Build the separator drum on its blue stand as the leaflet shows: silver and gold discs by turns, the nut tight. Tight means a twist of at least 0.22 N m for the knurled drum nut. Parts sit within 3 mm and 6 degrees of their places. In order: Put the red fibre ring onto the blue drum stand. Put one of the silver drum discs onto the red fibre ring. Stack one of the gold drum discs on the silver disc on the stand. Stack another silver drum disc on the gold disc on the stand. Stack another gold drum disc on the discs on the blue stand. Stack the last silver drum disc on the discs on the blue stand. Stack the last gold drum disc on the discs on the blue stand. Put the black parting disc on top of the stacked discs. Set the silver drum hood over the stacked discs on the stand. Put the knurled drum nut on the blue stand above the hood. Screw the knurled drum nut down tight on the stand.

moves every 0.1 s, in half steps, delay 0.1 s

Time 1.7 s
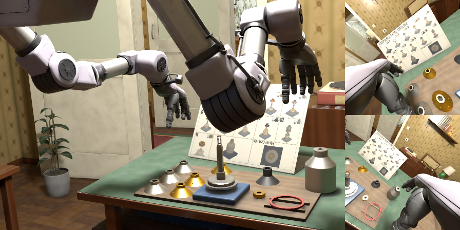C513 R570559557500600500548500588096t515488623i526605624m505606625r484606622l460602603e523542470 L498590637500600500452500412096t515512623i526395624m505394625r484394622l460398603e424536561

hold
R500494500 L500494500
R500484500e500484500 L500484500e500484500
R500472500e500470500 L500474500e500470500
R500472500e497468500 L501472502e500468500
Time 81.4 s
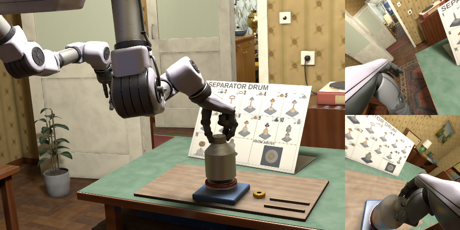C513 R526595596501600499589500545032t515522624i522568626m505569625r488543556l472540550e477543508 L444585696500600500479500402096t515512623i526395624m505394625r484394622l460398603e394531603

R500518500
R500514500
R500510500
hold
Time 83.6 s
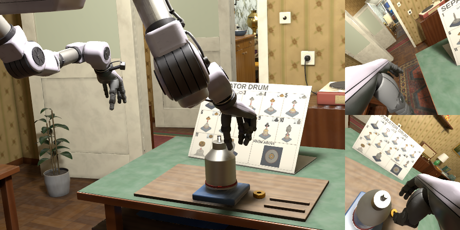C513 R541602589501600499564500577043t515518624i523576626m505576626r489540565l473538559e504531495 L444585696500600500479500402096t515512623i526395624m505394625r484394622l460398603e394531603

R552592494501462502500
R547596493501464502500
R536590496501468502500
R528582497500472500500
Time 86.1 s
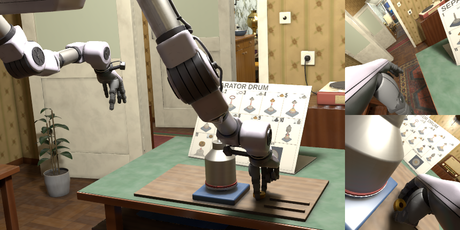C513 R553634588500600500532501595028t515522625i522565626m505564625r489540565l473538559e507537513 L444585696500600500479500402096t515512623i526395624m505394625r484394622l460398603e394531603

R516480501499498496500i499489497r500500497
R529468506500496493500r500500497l500500498
R522446509501488492500t502518495m500493497l500500498
R500424510500480493500t503521494i499488496m500492497r500500497l500500498
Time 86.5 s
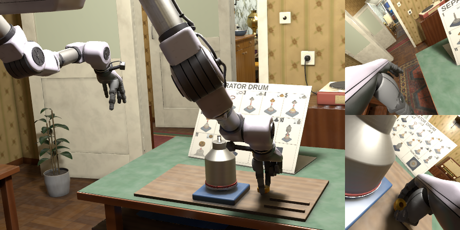C513 R556627589504600500529499596027t514523625i522565626m505564625r489540561l473538555e511534509 L444585696500600500479500402096t515512623i526395624m505394625r484394622l460398603e394531603

R477408509499472498500t503523494i499486496r500501497l500501498
R461404511500468503500t503523493m500491496l500501498
R454400512500466503500r500501498l500501498
R451400511498468504500r500501498l500501498
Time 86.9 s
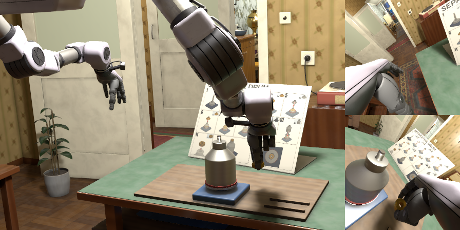C513 R551610591505600500510499599026t515524624i522565626m505564625r488541558l473539553e518526501 L444585696500600500479500402096t515512623i526395624m505394625r484394622l460398603e394531603

R451402511499470506500
R448402511499468506500
R441414511499466506500
R432434513498464507500
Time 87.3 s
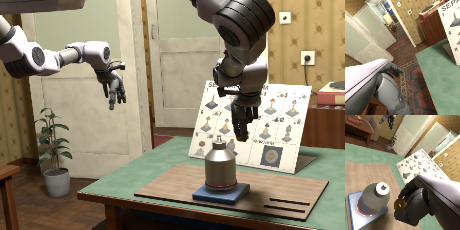C513 R539588593503600500485500599026t515524624i522565626m505565625r488542556l472540551e536504497 L444585696500600500479500402096t515512623i526395624m505394625r484394622l460398603e394531603

R429474512499466506500
R437508509498470504500
R456520505501480504500
R482512503
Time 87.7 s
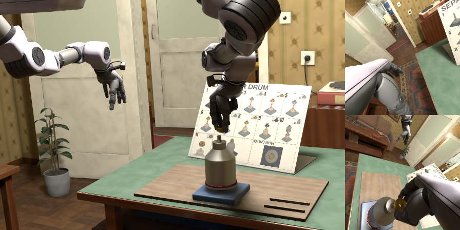C513 R526587595500600500465500594026t515524624i522565626m505565625r488542556l472540551e534508498 L444585696500600500479500402096t515512623i526395624m505394625r484394622l460398603e394531603

hold
R500502500
hold
R501500502
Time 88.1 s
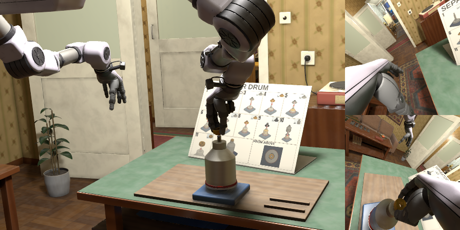C513 R526588595500600500464500593026t515524624i522565626m505565625r488542556l472540551e533510498 L444585696500600500479500402096t515512623i526395624m505394625r484394622l460398603e394531603

hold
R501504502
R500510503
R498514501
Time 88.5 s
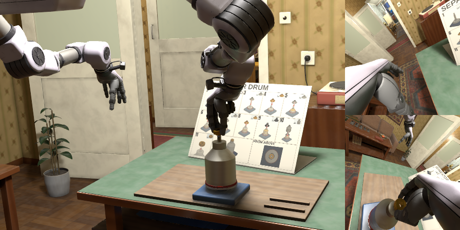C513 R526588596500600500464500593026t515524624i522565626m505565625r488542556l472540551e532511498 L444585696500600500479500402096t515512623i526395624m505394625r484394622l460398603e394531603

R500516500
R502516499
R501510502
R501504502
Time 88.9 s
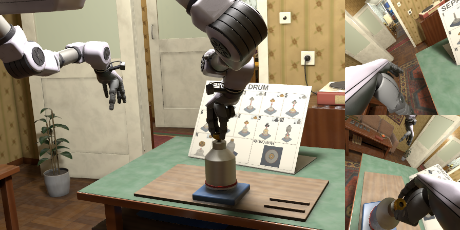C513 R526591596500600500464500593026t515524624i522565626m505564625r488542556l472540551e529514498 L444585696500600500479500402096t515512623i526395624m505394625r484394622l460398603e394531603

hold
hold
R502500499499510498500t503530490i499482493m500488495r500501500l500501500
R502500499499526498500t503532489i498481493
R502502499499556498500m500487495
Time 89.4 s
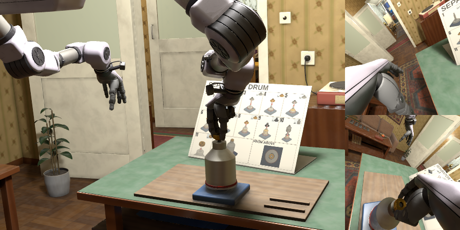C513 R526591596500600500469500595026t515524624i522565626m505564625r488543556l472540551e527516497 L444585696500600500479500402096t515512623i526395624m505394625r484394622l460398603e394531603

R502500499500584500500t504532489
R502500499500600500500
R503502500499602498500
R503502500500602497500
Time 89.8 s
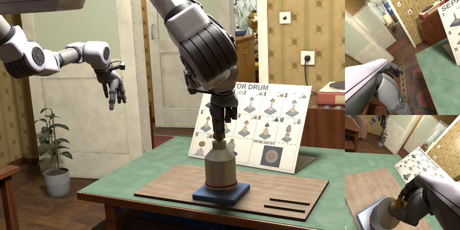C513 R526591596499600500518500598025t515524624i522565626m505564625r488543556l472541551e511525493 L444585696500600500479500402096t515512623i526395624m505394625r484394622l460398603e394531603

R502500499500604497500
R502500499499604498500
R502502499497602500500
R502502499497602500500
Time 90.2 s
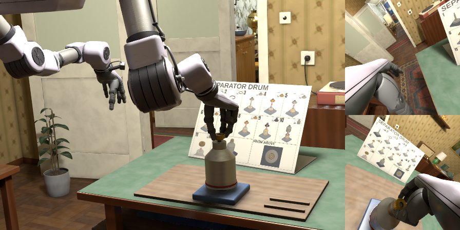C513 R527591596499600501585500553025t515524624i522565626m505564625r488543556l472541551e480542506 L444585696500600500479500402096t515512623i526395624m505394625r484394622l460398603e394531603

R500500500497600500500
R500502500497604500500
R500502500499602498500
R499500498497602500500
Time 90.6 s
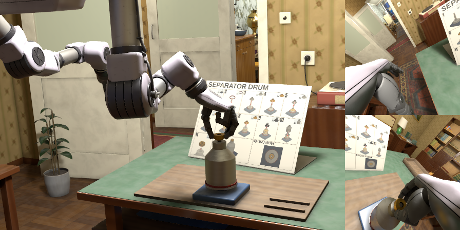C513 R527592595500600501599500484025t515524624i522564626m505564625r488543556l472541551e472548525 L444585696500600500479500402096t515512623i526395624m505394625r484394622l460398603e394531603

R500502500498596501500t503525493i499486496m500490496
R500502500498564501500t501508499i500495499m500496499
R498500501498528501500t501500500i500501500m500501500
Rt501500500
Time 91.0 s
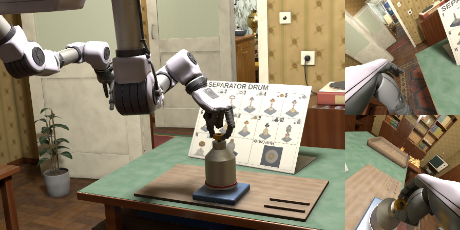C513 R527591595501600501576500435027t514523625i522565626m505565626r488543556l472541551e475548537 L444585696500600500479500402096t515512623i526395624m505394625r484394622l460398603e394531603

R498502501498492501500t501500500
R500502500498452501500t501499500i500500499m500500499
R498502501500410500500t501497500i500502500m500502500
R498500501500390500500t500494499i501508499m500506499r500499503l500499502
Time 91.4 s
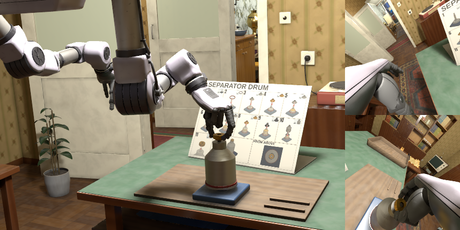C513 R527592595500600500587500451030t515522625i522567626m505567625r488543556l472541551e473548530 L444585696500600500479500402096t515512623i526395624m505394625r484394622l460398603e394531603

R500500500500384500500i501508500m500509500r500499505l501498505
R503498500503384500500t500499500m500506500r500499505l501498506
R500498500503382500500t500502500i500501500m500502500r500499505l500498505
R499498498503384500500r500499504l500499503
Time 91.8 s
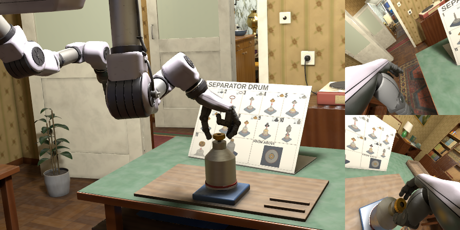C513 R527592595500600499595500531043t515517624i523575626m505575625r488542561l473538557e478543508 L444585696500600500479500402096t515512623i526395624m505394625r484394622l460398603e394531603

R498500501503384500500r500499504
R500498500501386502500r500499502l500500501
R500498500501382502500r500499501
R500498500501384502500
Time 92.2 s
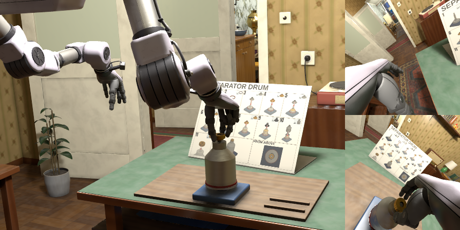C513 R527592595501600499552501586041t515519624i523574625m505575625r489540566l473537559e496534496 L444585696500600500479500402096t515512623i526395624m505394625r484394622l460398603e394531603

R499498498501388502500
R499498498500392503500
R502500499500394503500
R503498500500392503500
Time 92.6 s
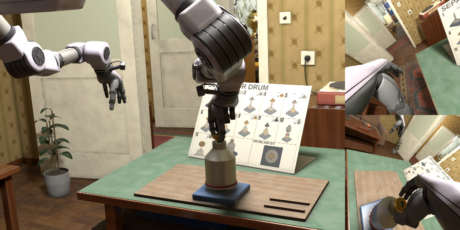C513 R526592595502600499474501597041t515519624i523574625m505575625r489540566l473538559e524518496 L444585696500600500479500402096t515512623i526395624m505394625r484394622l460398603e394531603

R500496500500388503500
R498496501498384504500
R497496502498382504500
R498496501498384504500
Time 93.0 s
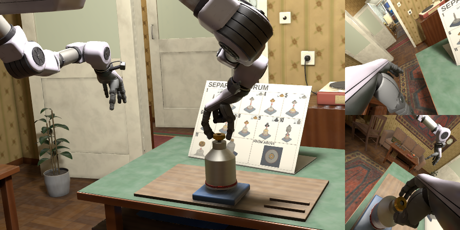C513 R527592595502600500413502550041t515519624i523574625m505575625r489540566l473538559e533518511 L444585696500600500479500402096t515512623i526395624m505394625r484394622l460398603e394531603

R500498500498384501500i500499500
R500498500497414502500t500503500i500496500m500496500
R498498501496456501500t500504500i500495500m500495500
R502498499497486500500t500504500i500495500m500495500
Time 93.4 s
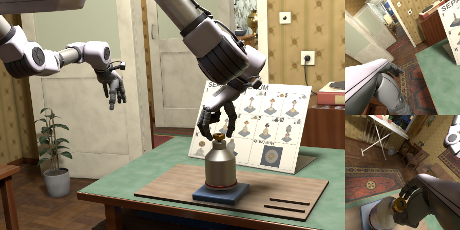C513 R526592595500600501402500478039t515520624i523573625m505574625r489540566l473538559e524531529 L444585696500600500479500402096t515512623i526395624m505394625r484394622l460398603e394531603

R502500499499496498500t500503500i500495500m500495500
R500500500t500503500i500495500m500495500
Rt500503500i500499500m500495500
Rt501502500i500498500m500499500
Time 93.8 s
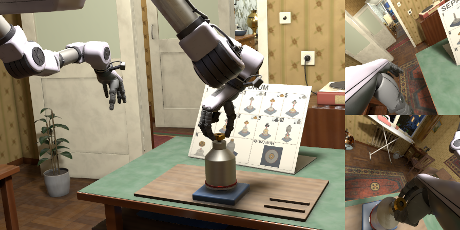C513 R526592595500600500404500472029t515523624i522568626m505567625r489540566l473538559e522533531 L444585696500600500479500402096t515512623i526395624m505394625r484394622l460398603e394531603

Rt501514497i499492498m500495498r500500499l500500499
Rt502522494i499488496m500491496r500500497l500500497
R500500500500532500500
R500500500500576500500t503522494i499487496m500489496r500500497l500500498
R500500500500606500500t503524493i499486496m500489496r500500497l500500498
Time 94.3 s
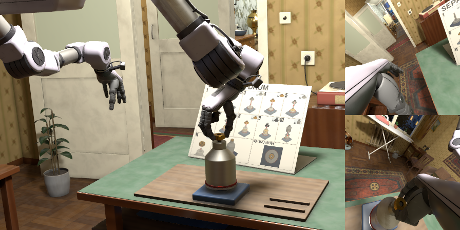C513 R526592595501600500402501480026t514525624i522567625m505566625r489540563l473538557e523532529 L444585696500600500479500402096t515512623i526395624m505394625r484394622l460398603e394531603

R500500500501618502500t504527491i499485496m500488495l500500498
R500500500503618500500t504530489i499483495m500486494r500500497l500500498
R502500499502616499500l500501498
R500500500503612500500r500501497l500501498
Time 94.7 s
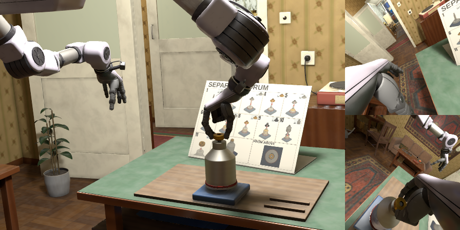C513 R526592595501600499422501562025t514526624i522567625m505565625r489540559l473538554e534515506 L444585696500600500479500402096t515512623i526395624m505394625r484394622l460398603e394531603

R500500500503612500500l500501498
R498500501503608500500
R498500501503608498500i499482494r500501499l500501499
R500500503502610496500
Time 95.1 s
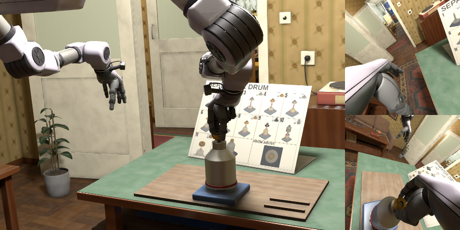C513 R527592595499600499480501598025t514526624i522567625m505565625r488541557l473539552e524518496 L444585696500600500479500402096t515512623i526395624m505394625r484394622l460398603e394531603

R501500502500614497500
R501500502500616497500t505530489r500501499l500501499
R501500502500618497500
R501500502500618497500
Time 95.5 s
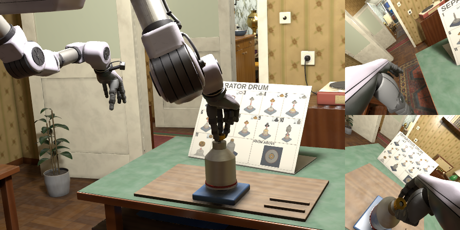C513 R527592595499600500564501576025t514525624i522566625m505565625r488542556l472540551e488538499 L444585696500600500479500402096t515512623i526395624m505394625r484394622l460398603e394531603

R501500502499616498500
R501500502499616498500
R501500502499616498500
R501500502497616500500
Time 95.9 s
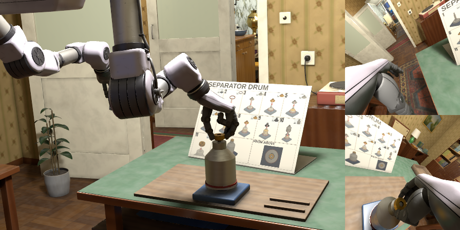C513 R527592595499600501599501514025t514525624i522566625m505565625r488543556l472540551e474545514 L444585696500600500479500402096t515512623i526395624m505394625r484394622l460398603e394531603

R501500502497618500500
R501498502496598498500t503518496i499491498m500493498
R501498502496554498500t501502500i500499500m500499500
R501498502497518500500t501500500i500501500m500500499
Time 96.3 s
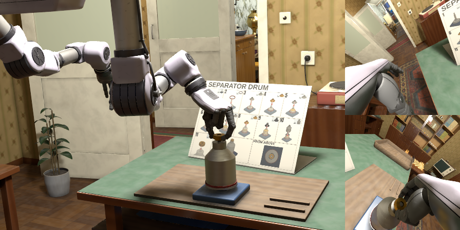C513 R527592595500600500578500437027t513524624i522566625m505566625r488543556l472540551e475548536 L444585696500600500479500402096t515512623i526395624m505394625r484394622l460398603e394531603

R500500500t501500500m500500499
R500500500500478500500t501500500i500501500m500500499
R501500502500436500500t501500500i500501500m500501500
R500502500500400500500t501496499i500504500m500504500
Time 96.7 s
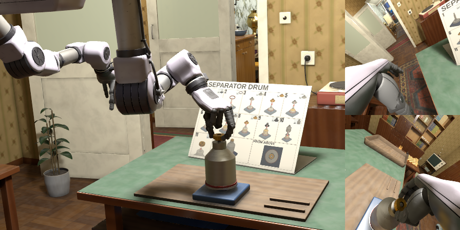C513 R527592595500600500583500444030t513522624i522568626m505567625r488543556l472540551e474548532 L444585696500600500479500402096t515512623i526395624m505394625r484394622l460398603e394531603

R499500498500388500500t501494499i501506499m500508500r500498504l500498504
R499500498500384500500t501496500i500505500r500497506l501497505
R500498500502382499500t501499500m500503500r500498508l501498506
R500498500503382500500t501501501l500499505
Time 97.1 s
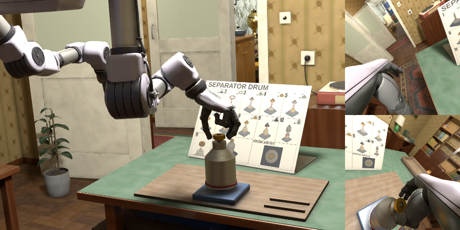C513 R527592595500600499600500508041t514518624i523573625m505574625r489540559l473538554e473546517 L444585696500600500479500402096t515512623i526395624m505394625r484394622l460398603e394531603

R500498500503382500500r500500504
R498500501501384502500m500500501
R497500500501384502500t500501500
R499498498501384502500l500500501
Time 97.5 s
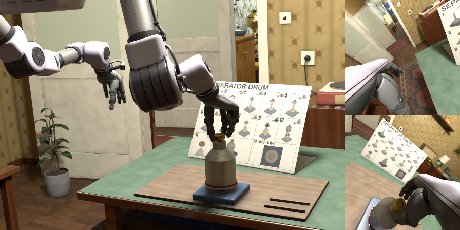C513 R527592596501600499561500579041t515518625i523574626m505575625r489540565l473537559e491537498 L444585696500600500479500402096t515512623i526395624m505394625r484394622l460398603e394531603

R500498497501388502500
R500498500501392504500
R500500500500394503500
R503498500500394503500
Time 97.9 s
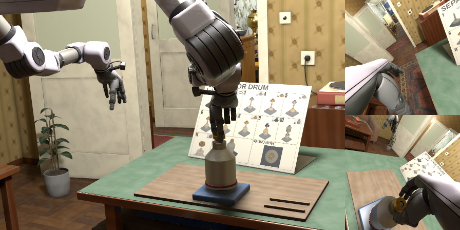C513 R526592595501600499485501599041t515519625i523574626m505575626r489540566l473537560e521520495 L444585696500600500479500402096t515512623i526395624m505394625r484394622l460398603e394531603

R500498500500390503500
R498496501500386503500
R498496501498384504500
R497498500498384504500
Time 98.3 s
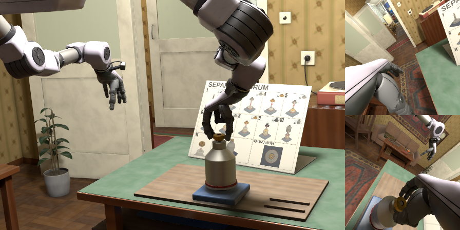C513 R527592595502600500415501552041t515519625i523574626m505575626r489540566l473537560e532519512 L444585696500600500479500402096t515512623i526395624m505394625r484394622l460398603e394531603

R500498500498382504500
R500498500498394501500t500503500i500497500m500497500
R498498501497434500500t500505500i499495500m500494500
R499500498497472500500t500505500i499495500
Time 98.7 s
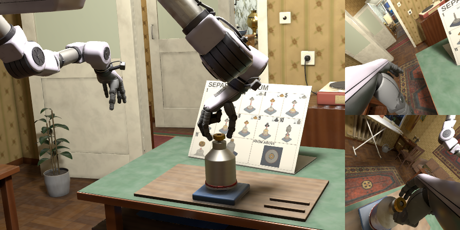C513 R526592595500600502402500478037t515520625i523572626m505573626r489540566l473537560e523532530 L444585696500600500479500402096t515512623i526395624m505394625r484394622l460398603e394531603

R500500497497492500500t500505500i499494500m500494500
R500500500497496500500t500499500i499494500m500494500
Rt500499500i500499500m500497500
Rt501514497i500494498m500495498r500500499l500500499
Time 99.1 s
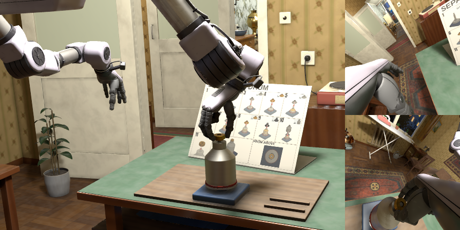C513 R526592595500600500404500472030t515522625i522567626m505567626r489540566l473537560e522533531 L444585696500600500479500402096t515512623i526395624m505394625r484394622l460398603e394531603

Rt502527492i499489496m500491495r500500497l500500497
Rt503533488i499485495m500486494
R500498500500510500500i499485495m500486494r500500497l500500497
R500498500500550500500t502531489i499484495r500500497l500500498
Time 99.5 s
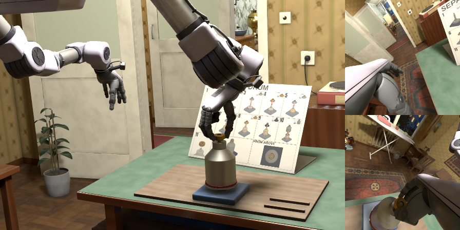C513 R526592595500600500404500472026t516525624i522566625m505566625r489540563l473537557e522533532 L444585696500600500479500402096t515512623i526395624m505394625r484394622l460398603e394531603

R498500501500590500500m500485494l500500498
R498498501500612500500r500500497l500500498
R500498503503616500500
R501500502503618500500t505531489r500501497l500501498
